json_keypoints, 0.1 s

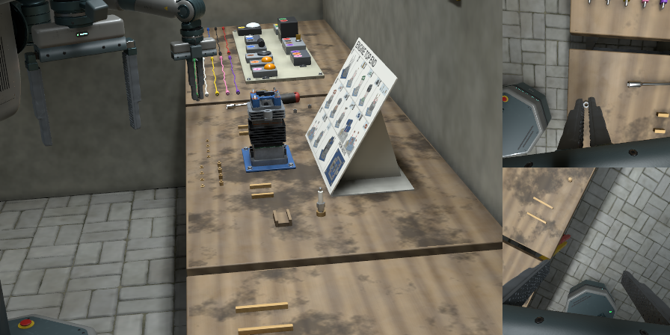R 731 -403 349, 0 0 -100, -64 -77 0, 128. L 291 679 62, 0 0 -100, 74 67 0, 9. Base. Camera 1492 -1370 734, -42 83 -36, 90 43 -6
{"right": {"points": [731.0, -403.9, 469.1, 778.6, -346.8, 349.3, 683.3, -460.1, 348.9]}, "left": {"points": [290.3, 678.7, 182.1, 301.4, 688.6, 62.2, 279.8, 669.2, 62.1]}, "base": [0.0, 0.0, 0.000]}

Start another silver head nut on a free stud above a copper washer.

{"right": {"points": [731.5, -404.0, 468.7, 779.1, -346.8, 348.9, 683.8, -460.1, 348.4]}, "left": {"points": [335.4, 641.8, 225.8, 339.1, 651.4, 105.8, 331.9, 632.6, 105.8]}, "base": [0.1, 0.1, 0.000]}
